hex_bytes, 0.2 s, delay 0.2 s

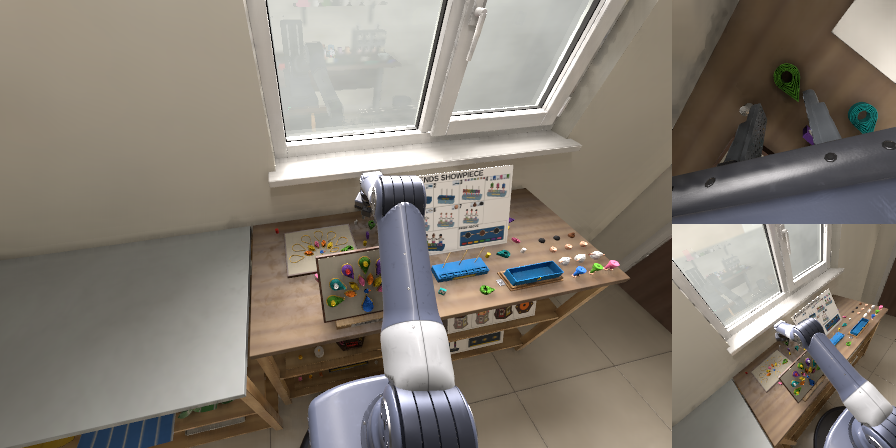R 135 722 754, 8 96 27, 90 5 -44, 40. Base. Camera 785, 0 71 71, 100 0 0

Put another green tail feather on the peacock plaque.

81980F8558098157A8A2F800800800
